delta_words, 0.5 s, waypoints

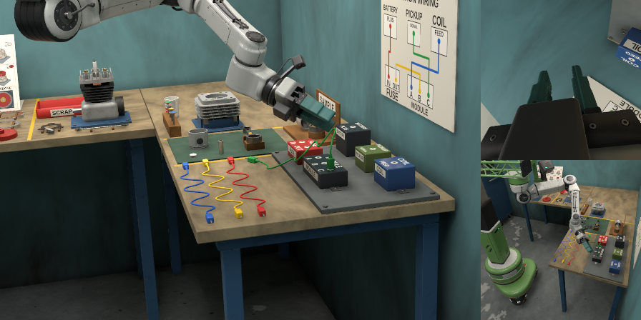R 168 428 1646, 79 41 -46, 6 69 72, 32. Base. Camera 631, -2 30 96, 100 5 0

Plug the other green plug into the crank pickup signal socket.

R left 4 down 33 away 93 tipnear 8 ccw 37 tipleft 18 B500500500
